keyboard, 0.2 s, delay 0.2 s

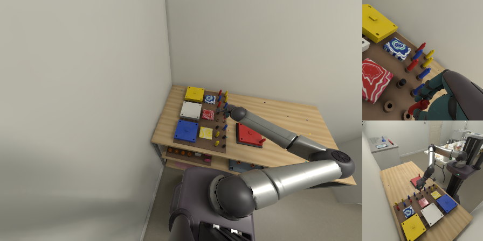R 322 702 508, 2 99 10, 25 -11 96, 10, tips 15 33 124, 23 57 126, 6 59 126, -10 40 59, -21 40 53. Base. Camera 801, 0 83 55, 100 0 0

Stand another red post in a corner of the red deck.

> d46 r3 s13 e2 x10 middle 0 -1 0 ring 0 1 -1 little 0 1 -1
